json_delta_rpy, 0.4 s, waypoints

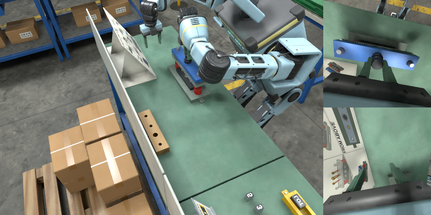R 499 -302 973, -1 0 -100, -99 -11 1, 70. L 381 -58 1030, 0 0 -100, -8 100 0, 29. Base. Camera 744 922 1811, -14 -66 -74, -96 28 -7

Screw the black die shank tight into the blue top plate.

{"right": {"position": {"x": 0.0, "y": -0.1, "z": 0.0}}, "left": {"position": {"x": 0.0, "y": -0.1, "z": -1.1}, "rotation": {"roll": 0.0, "pitch": -0.1, "yaw": -51.9}, "grip": 0.00}, "base": {"forward": -0.1, "left": 0.0, "turn_left": 0.0}}
